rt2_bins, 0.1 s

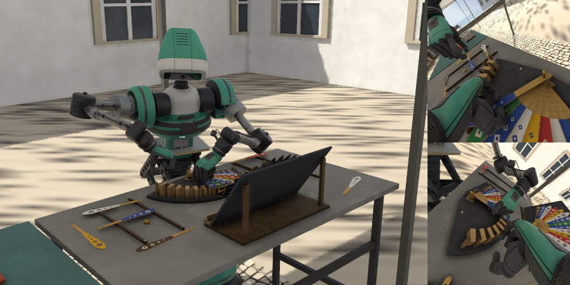R 470 -260 118, -1 1 -100, 0 100 1, 17, tips 17 24 107, 17 70 108, 6 43 74, -10 40 66, -21 39 60. L 426 -75 42, -15 -1 -99, -4 100 -1, 8, tips 18 -30 107, 18 -62 108, 6 -44 68, -10 -41 61, -22 -40 55. Base. Camera 2121 -895 757, -85 44 -28, 46 89 -1

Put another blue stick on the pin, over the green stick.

0 128 128 128 128 128 128 208 128 128 128 128 128 128 128 128 128 128 128 128 128 128 128 128 128 128 128 128 128 233 128 130 128 128 126 128 128 128 128 128 128 128 128 128 128 128 128 128
